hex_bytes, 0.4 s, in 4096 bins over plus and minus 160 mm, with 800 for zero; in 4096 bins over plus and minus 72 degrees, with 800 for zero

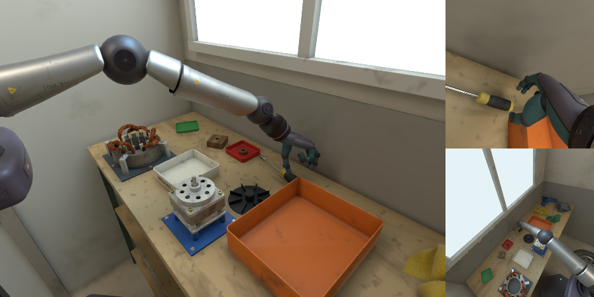R 214 463 638, 11 98 -18, 97 -6 23, 55, tips 15 12 124, 24 82 125, 6 81 125, -10 40 66, -21 39 60. Base. Camera 1360, -3 51 86, 100 5 0

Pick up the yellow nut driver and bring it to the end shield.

80C7F583E8027FF8076DA7FF80C8008007F2800800800800800800800800800800800800800
